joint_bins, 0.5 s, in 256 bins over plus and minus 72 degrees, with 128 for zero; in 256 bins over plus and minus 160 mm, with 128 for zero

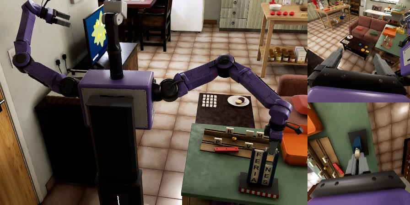R joints 138 59 -112 84 89 -87 162, -100 -721 244, 0 0 -100, -98 18 0, 10. L joints 148 71 70 70 117 110 -90, 479 378 652, 37 -82 -43, -93 -34 -13, 94. Torso joints 820. Base. Camera -1214 -348 1148, 85 12 -52, 12 -99 -3

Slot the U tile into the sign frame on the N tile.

123 135 141 127 128 140 122 20 128 128 128 128 128 128 128 255 128 128 128 128
